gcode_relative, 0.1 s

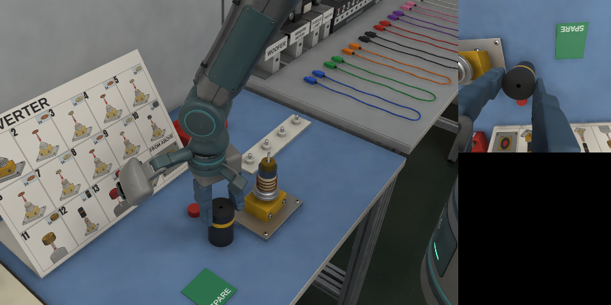R 579 64 80, 0 -1 -100, 62 78 0, 53. Base. Camera 334 632 748, 26 -73 -64, -94 -34 1

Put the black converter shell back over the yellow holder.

G91 G1 X-0.6 Y-1.1 Z4.7 A0.0 B0.0 C0.0 S44.3
